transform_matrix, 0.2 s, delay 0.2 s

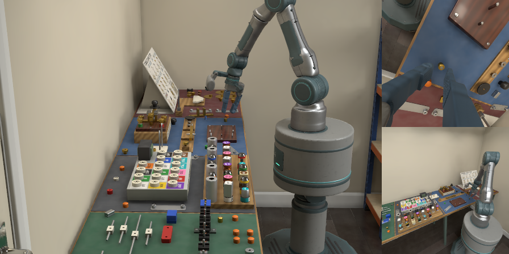R 349 -295 818, 23 2 -97, 97 11 23, 27. Base. Camera 804 2314 1626, -10 -94 -32, -99 11 -1
matrix: -0.109 0.968 0.225 0.349 0.994 0.107 0.020 -0.295 -0.005 0.226 -0.974 0.818; gripper: 0.027
base: 0.000 0.000 0.000

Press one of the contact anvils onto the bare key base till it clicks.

matrix: -0.118 0.965 0.233 0.359 0.993 0.116 0.022 -0.291 -0.006 0.234 -0.972 0.784; gripper: 0.024
